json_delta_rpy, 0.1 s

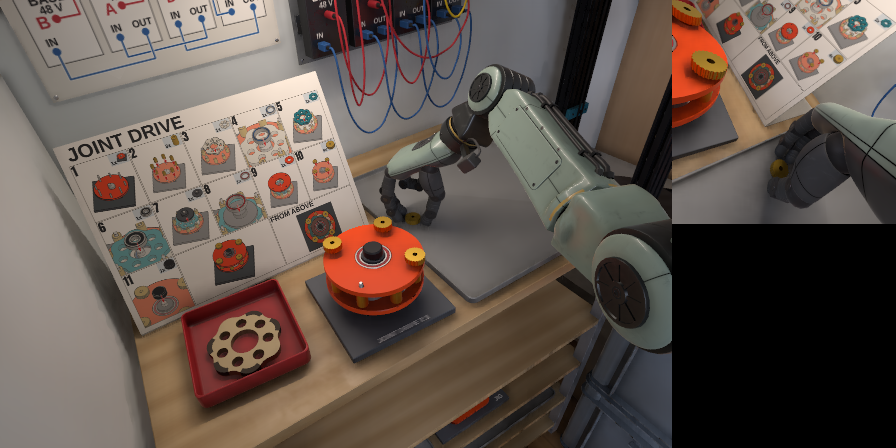R 656 -108 24, 0 0 -100, 85 52 0, 32, tips 20 30 149, 30 82 150, 8 82 150, -13 48 80. Base. Camera 155 265 504, 72 -31 -62, -48 -87 -11

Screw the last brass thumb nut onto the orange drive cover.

{"arm": {"grip": 0.25, "thumb": {"thumb_x": 0.5, "thumb_y": 2.8, "thumb_z": -0.3}, "index": {"index_x": -0.2, "index_y": -2.1, "index_z": 0.7}, "middle": {"middle_x": 0.3, "middle_y": -1.9, "middle_z": -0.4}}}
